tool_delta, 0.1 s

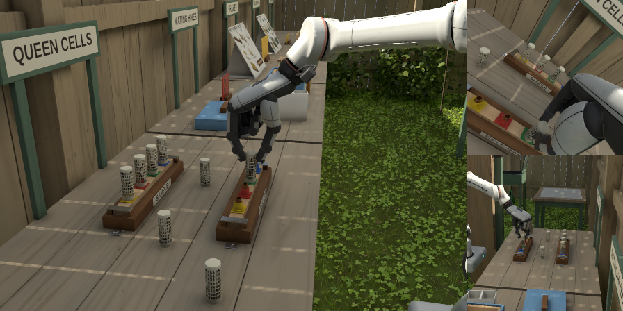R 38 358 947, -2 100 0, -98 -2 20, 8, tips 22 45 176, 22 86 178, 9 63 92, -15 60 82, -31 59 74. Camera 471, 0 36 93, 100 0 0

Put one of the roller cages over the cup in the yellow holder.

R501501492500500500492t501505499i501494499m500500500r500500500l501500500
